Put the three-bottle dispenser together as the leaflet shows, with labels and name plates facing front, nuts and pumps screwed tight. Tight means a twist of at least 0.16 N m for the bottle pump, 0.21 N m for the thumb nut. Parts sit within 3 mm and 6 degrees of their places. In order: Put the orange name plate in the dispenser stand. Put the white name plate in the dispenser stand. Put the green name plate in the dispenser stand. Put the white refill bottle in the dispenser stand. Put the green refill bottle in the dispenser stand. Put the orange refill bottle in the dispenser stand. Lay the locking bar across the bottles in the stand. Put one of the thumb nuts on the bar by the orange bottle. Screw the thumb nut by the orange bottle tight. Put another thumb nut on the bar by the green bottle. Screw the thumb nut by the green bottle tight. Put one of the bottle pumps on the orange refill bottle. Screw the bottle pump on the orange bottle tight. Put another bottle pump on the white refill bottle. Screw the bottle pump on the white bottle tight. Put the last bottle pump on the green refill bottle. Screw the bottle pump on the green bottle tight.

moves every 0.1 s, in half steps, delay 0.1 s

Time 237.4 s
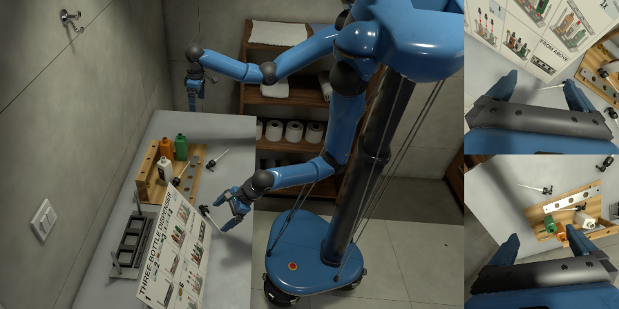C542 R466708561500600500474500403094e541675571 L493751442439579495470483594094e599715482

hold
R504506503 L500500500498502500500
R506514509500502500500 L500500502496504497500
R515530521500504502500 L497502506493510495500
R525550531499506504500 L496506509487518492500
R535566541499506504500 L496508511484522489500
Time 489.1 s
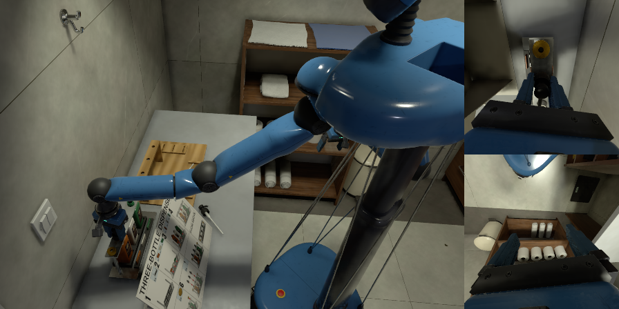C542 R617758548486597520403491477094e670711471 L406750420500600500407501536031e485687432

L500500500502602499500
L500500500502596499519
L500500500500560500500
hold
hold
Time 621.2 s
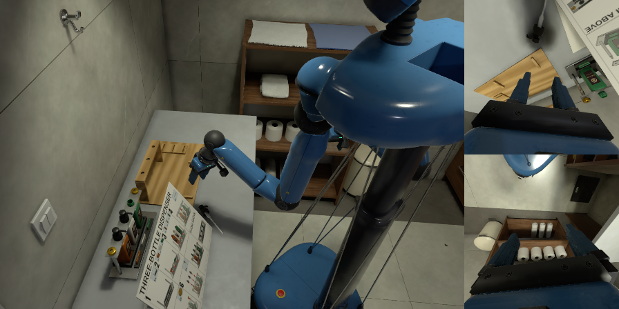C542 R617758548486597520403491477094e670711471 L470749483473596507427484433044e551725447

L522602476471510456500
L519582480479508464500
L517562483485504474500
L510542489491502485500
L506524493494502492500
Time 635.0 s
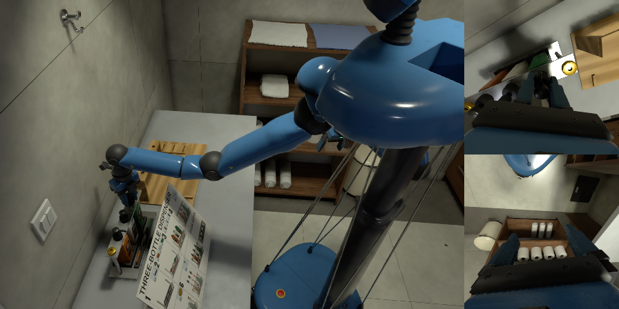C542 R617758548486597520403491477094e670711471 L409748457500600500559500581031e489693450

hold
L500498500500508500500
L500498500500544500500
L500498500500584500500
L500498500500602500500
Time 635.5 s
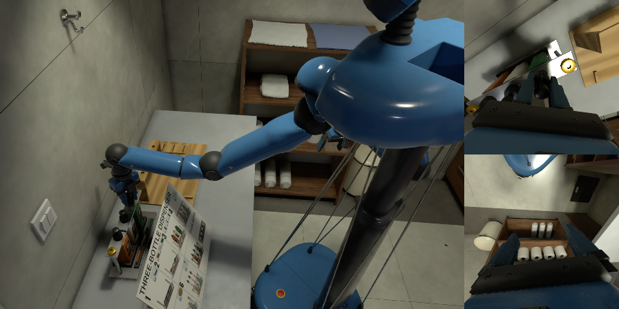C542 R617758548486597520403491477094e670711471 L409748457500600500574500567031e489693450

L500498500500604500500
L500500500500602500500
L500500500500602500500
L500500500500604500500
L500498500500604500500
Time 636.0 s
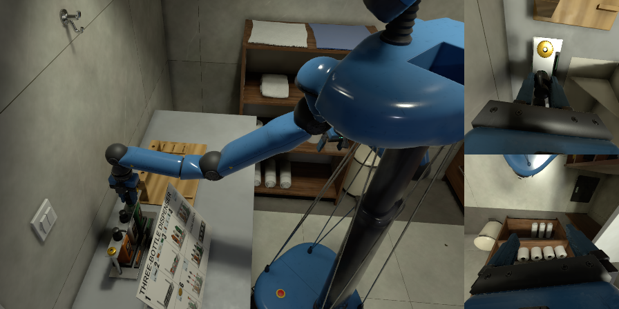C542 R617758548486597520403491477094e670711471 L409748457500600500599500484031e489693450

L502498499500604500500
L502500499500604500500
L500500500500604500500
L500498500500604500500
L500498500500604500500
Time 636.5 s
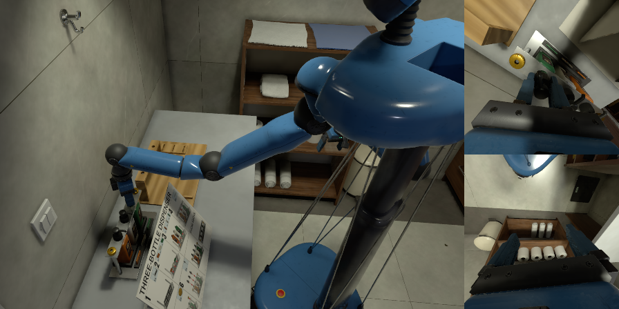C542 R617758548486597520403491477094e670711471 L409748457500600500531501405031e489693449

L500500500498594501500
L500502500498552501500
L500504500500508500500
L500504500500494500500
L500504500500496500500
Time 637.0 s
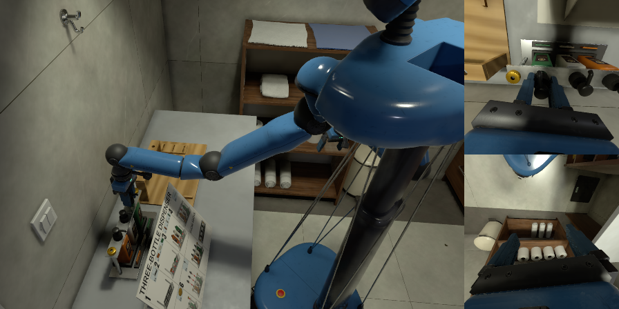C542 R617758548486597520403491477094e670711471 L409748457500600500480500402031e489693450

hold
L502504499
hold
hold
L500502500500544500500
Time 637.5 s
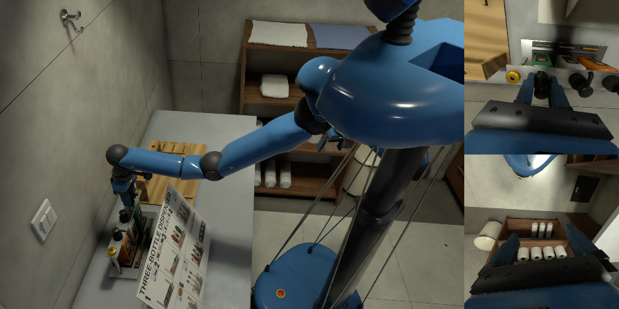C542 R617758548486597520403491477094e670711471 L409748457499600500481500402031e489693450

L500500500500590500500
L500500500499606498500
L500500500500606500500
L500500500500606500500
L500500500498606501500
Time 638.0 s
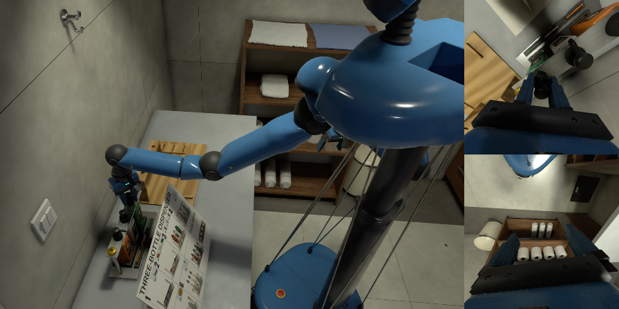C542 R617758548486597520403491477094e670711471 L409749457500600500414500449031e489693449

L500500500498606501500
L500500500500608500500
L500500500500608500500
L500500500500606500500
L500500500501606502500
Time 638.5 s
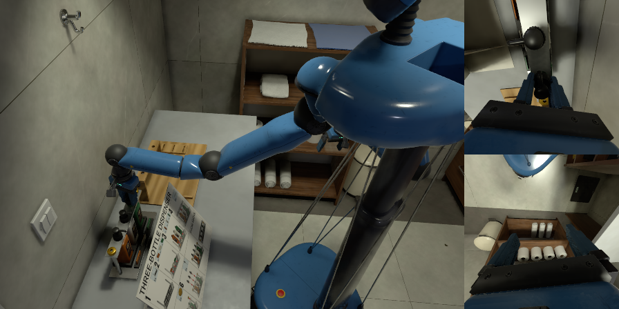C542 R617758548486597520403491477094e670711471 L409749457500600500412500547031e489692450

L500500500501606502500
L500500500500606500500
L500500500500600500540
L500500500501562502540
L500500500501520502540
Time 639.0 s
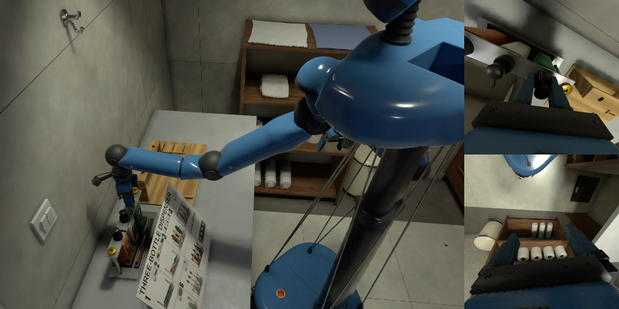C542 R617758548486597520403491477094e670711471 L409749457500600500487500599031e489692450

L500500500500502500540
L500500500500500500540
L500500500500500500537
hold
hold
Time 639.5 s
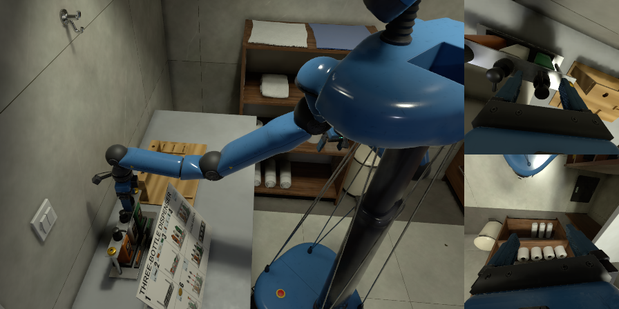C542 R617758548486597520403491477094e670711471 L409749457500600500490500600082e489693450

L500498500500492500500
L500488500500454500500
L500480500500412500500
L500486500500394500500
L500494500500392500500
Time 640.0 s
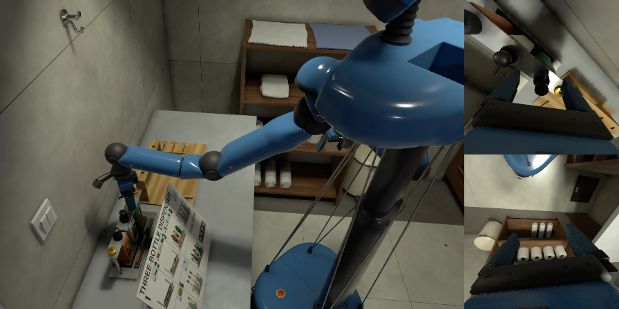C542 R617758548486597520403491477094e670711471 L409746457500600500448500585083e489692450

L500500500500392500500
L500500500500394500500
L502500499500392500500
L502500499500392500500
L500500500500392500500
